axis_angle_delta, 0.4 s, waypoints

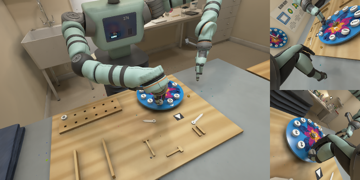R 533 -7 61, 0 0 -100, -64 77 0, 17, tips 13 24 104, 18 53 105, 3 54 105. L 480 237 79, 0 0 -100, -77 64 0, 48, tips 13 2 103, 12 -80 105, 5 -37 62. Base. Camera 915 -239 480, -74 25 -62, 40 91 -10

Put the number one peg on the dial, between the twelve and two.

right position: 0.0 -0.1 -0.3; rotation: 0.75 -0.64 -0.13 0.1; gripper: 0.1; thumb: 0.0 1.0 -0.3; index: -0.1 -0.5 -0.2; middle: 0.0 -0.5 -0.2
left position: 0.0 0.0 0.0; gripper: 4.8; thumb: 0.0 0.0 0.0; index: 0.0 0.0 0.0; middle: 0.0 0.0 0.0
base: 0.0 0.0 0.0
